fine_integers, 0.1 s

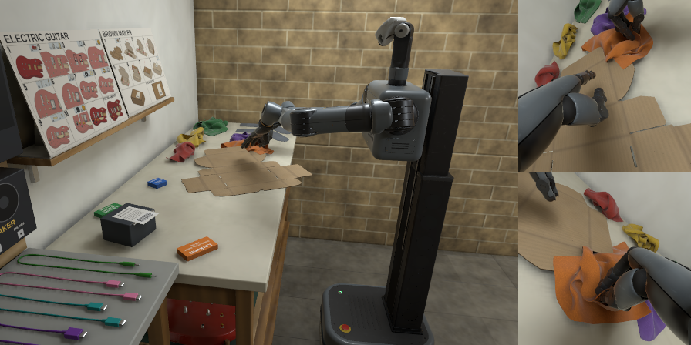R 560 -460 873, 6 1 -100, 100 3 6, 0, tips 10 42 123, 23 47 124, 6 54 127, -13 47 121. L 548 -221 913, -9 10 -99, -69 71 14, 50, tips 35 -81 92, 33 -143 97, 6 -153 101, -22 -144 97. Base. Camera 399 1431 1465, 9 -93 -37, -99 -10 2
56018,-46015,87321,21545,22280,741,0,1049,4191,12262,2345,4677,12368,560,5421,12656,-1258,4721,12105,54825,-22070,91324,11639,-28572,-1955,5019,3491,-8123,9211,3334,-14297,9655,560,-15288,10093,-2184,-14392,9700,0,0,0

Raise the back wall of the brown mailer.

56006,-46008,87310,21546,22284,741,36,2212,7535,10461,2185,2744,11424,560,3883,11830,-1309,4793,12106,51881,-23984,90857,10981,-28468,-1869,4994,3486,-8137,9186,3330,-14267,9591,560,-15327,10052,-2172,-14377,9775,2,0,-1
